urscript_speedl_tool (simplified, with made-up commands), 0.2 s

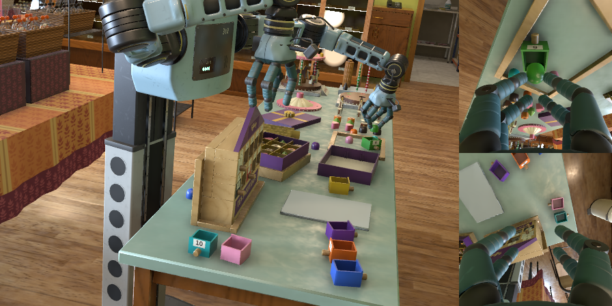R 107 267 1159, -1 100 0, -58 0 -82, 54, tips 19 -35 131, 19 35 131, -19 35 131, -19 -35 131. L 538 490 1931, -12 94 32, -93 0 -36, 20, tips 19 18 131, 19 -18 131, -19 -12 129, -19 12 129. Base. Camera 582, 3 32 95, 100 -9 0

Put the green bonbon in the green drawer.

right: speedl(in_tool([-0.002, 0.001, 0.000, 0.00, 0.00, 0.00]), a=5)
right: rq_move(132)
right: set_thumb([0.000, 0.000, 0.000])
right: set_index([0.000, 0.000, 0.000])
right: set_middle([0.000, 0.000, 0.000])
right: set_ring([0.000, 0.000, 0.000])
left: speedl(in_tool([-0.009, 0.001, 0.024, 0.00, 0.00, 0.00]), a=5)
left: rq_move(243)
left: set_thumb([0.000, 0.000, 0.000])
left: set_index([0.000, 0.000, 0.000])
left: set_middle([0.000, 0.000, 0.000])
left: set_ring([0.000, 0.000, 0.000])
set_base([0.000, 0.000, 0.00])
